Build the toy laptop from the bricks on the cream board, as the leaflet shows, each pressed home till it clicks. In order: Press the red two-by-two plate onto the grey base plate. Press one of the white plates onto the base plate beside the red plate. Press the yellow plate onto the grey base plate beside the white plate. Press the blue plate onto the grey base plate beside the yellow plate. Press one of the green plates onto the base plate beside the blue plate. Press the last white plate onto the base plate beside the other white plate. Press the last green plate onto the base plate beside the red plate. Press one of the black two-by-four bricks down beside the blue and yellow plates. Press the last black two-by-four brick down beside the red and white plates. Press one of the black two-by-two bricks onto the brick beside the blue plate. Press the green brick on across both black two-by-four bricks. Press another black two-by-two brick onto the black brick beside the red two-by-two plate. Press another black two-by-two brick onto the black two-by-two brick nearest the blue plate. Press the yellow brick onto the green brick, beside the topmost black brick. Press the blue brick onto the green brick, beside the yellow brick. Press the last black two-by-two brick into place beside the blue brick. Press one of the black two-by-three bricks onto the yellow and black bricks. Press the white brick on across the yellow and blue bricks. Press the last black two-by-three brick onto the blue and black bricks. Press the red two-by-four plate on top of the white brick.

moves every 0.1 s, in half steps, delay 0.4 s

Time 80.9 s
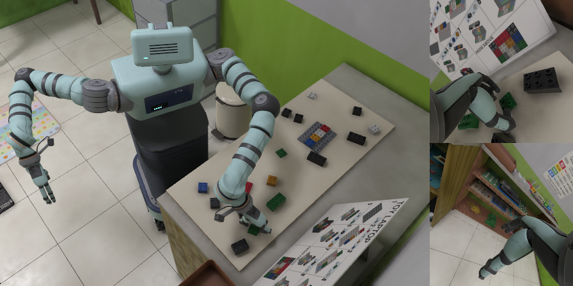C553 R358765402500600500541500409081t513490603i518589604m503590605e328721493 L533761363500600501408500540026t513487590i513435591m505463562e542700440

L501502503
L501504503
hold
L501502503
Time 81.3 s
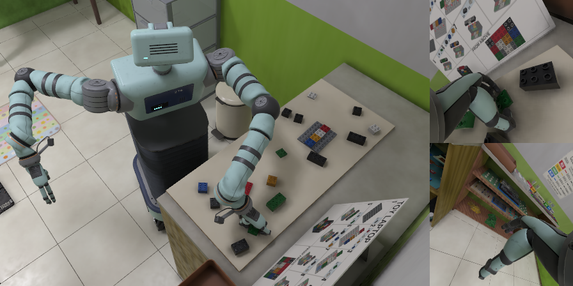C553 R358765402500600500541500409081t513490603i518589604m503590605e328721493 L533764363500600501408500540026t513487590i513435591m505463563e542702439

Lt501498500i500502501
Lt501495500i501505501
hold
hold
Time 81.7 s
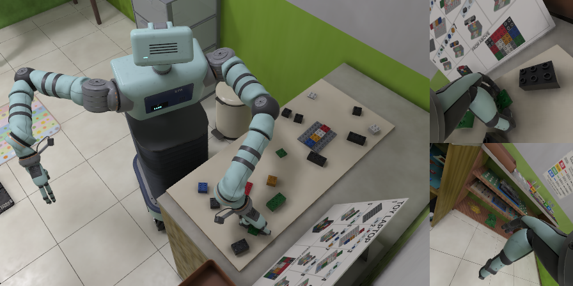C553 R358765402500600500541500409081t513490603i518589604m503590605e328721493 L533764363500600500408500540026t513487590i513435591m505463563e542702439

Li500504500
Lt500499500i500505501
Lt500498500
Lt500501500i500500501
Lt500499500i500501500m500500498
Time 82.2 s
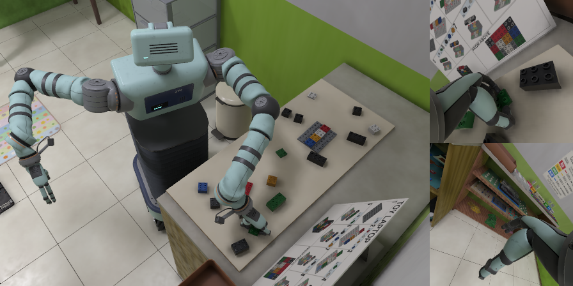C553 R358765402500600500541500409081t513490603i518589604m503590605e328721493 L534764363501600500408500540019t514483590i514438591m505463563e542702439

Lm500500497
Lt500497500i500503500
Lm500500497
hold
Lm500500497
L501496503
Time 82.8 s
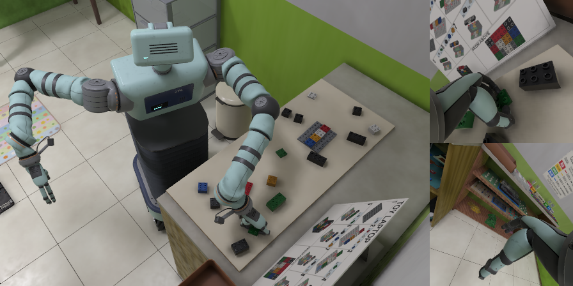C553 R358765402500600500541500409081t513490603i518589604m503590605e328721493 L534764363500600500408500540018t514482590i514440591m505463560e542702439

L501490503
L501484503
L500480504t501497499
L500480504t501496499i501503499
L501478503
